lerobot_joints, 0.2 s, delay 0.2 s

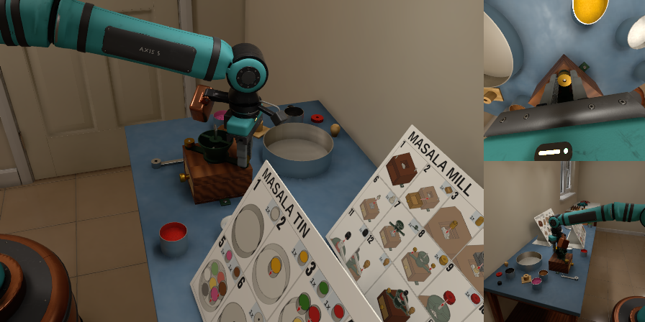R joints 18 14 93 0 73 -154, 749 -228 103, 0 -1 -100, -69 -72 1, 24. Camera 364 -1056 747, 34 74 -58, 91 -41 1
{"j1.pos": 18.2, "j2.pos": 13.6, "j3.pos": 93.4, "j4.pos": -0.4, "j5.pos": 72.7, "j6.pos": -154.3, "grip.pos": 22}

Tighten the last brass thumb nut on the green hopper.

{"j1.pos": 18.2, "j2.pos": 13.7, "j3.pos": 93.2, "j4.pos": -0.2, "j5.pos": 73.1, "j6.pos": -96.7, "grip.pos": 0}
